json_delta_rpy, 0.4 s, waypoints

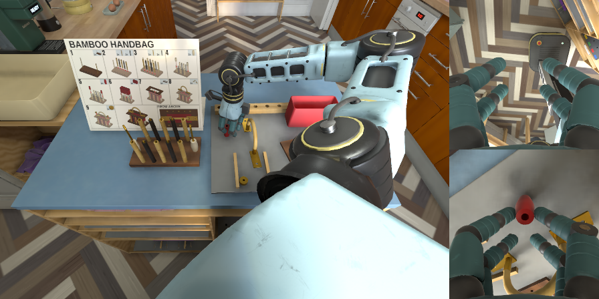R 370 -426 56, 0 0 -100, 22 -97 0, 19, tips 19 -16 131, 19 19 131, -19 15 131, -19 -16 131. L 343 279 370, 0 0 -100, 0 -100 0, 40, tips 19 28 131, 19 -28 131, -19 -28 131, -19 28 131. Base. Head -51 54. Camera 99 -57 567, 37 -45 -81, -77 -63 0

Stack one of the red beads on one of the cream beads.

{"right": {"position": {"x": 0.6, "y": 0.2, "z": -0.8}, "grip": 0.01, "thumb": {"thumb_x": -0.3, "thumb_y": 10.1, "thumb_z": -4.1}, "index": {"index_x": 0.0, "index_y": -16.0, "index_z": -6.2}, "middle": {"middle_x": 0.0, "middle_y": -14.1, "middle_z": -6.3}, "ring": {"ring_x": 0.0, "ring_y": 13.1, "ring_z": -5.1}}, "left": {"position": {"x": 0.1, "y": -0.2, "z": 0.1}, "thumb": {"thumb_x": 0.0, "thumb_y": -0.6, "thumb_z": 0.3}, "index": {"index_x": 0.0, "index_y": 0.5, "index_z": 0.5}, "middle": {"middle_x": 0.0, "middle_y": 0.5, "middle_z": 0.5}, "ring": {"ring_x": 0.0, "ring_y": -0.5, "ring_z": 0.5}}, "base": {"forward": -0.2, "left": -0.1, "turn_left": 0.0}}
